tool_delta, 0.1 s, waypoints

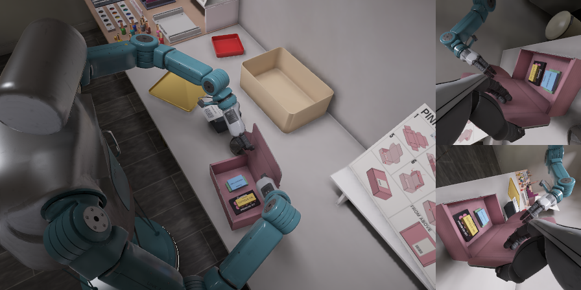R 178 850 419, 44 87 24, -45 -2 89, 39, tips 15 25 123, 21 74 125, 5 83 125. L 103 850 633, 49 87 9, -21 2 98, 55, tips 14 -13 125, 21 -81 125, 5 -86 125. Base. Camera 1030, 1 81 58, 100 -1 0

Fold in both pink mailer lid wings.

R505503497509499517491t501502500i500498500m500494500 L505497499491500483470t502478496i500515498m499512499 B500500500
